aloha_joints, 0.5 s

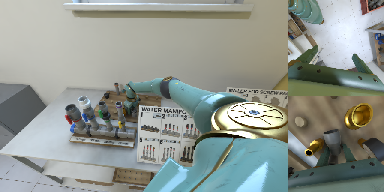R joints 71 38 -95 44 -107 68 -24, 564 -403 27, 8 2 -100, 20 -98 0, 43. L joints 125 10 63 92 7 135 15, 212 580 529, 0 0 -100, 0 100 0, 110. Torso joints 394. Base. Head -46 40. Camera 107 -61 641, 53 -55 -64, -72 -70 0
[2.186, 0.177, 1.106, 1.608, 0.118, 2.364, 0.260, 1.00, 1.237, 0.658, -1.662, 0.772, -1.873, 1.195, -0.415, 0.39, 0.394, 0.000, 0.000, 0.000, -0.800, 0.698]

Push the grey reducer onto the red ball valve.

[2.187, 0.177, 1.106, 1.609, 0.118, 2.364, 0.259, 1.00, 1.260, 0.689, -1.671, 0.829, -1.887, 1.214, -0.391, 0.00, 0.394, 0.000, 0.000, 0.000, -0.800, 0.698]
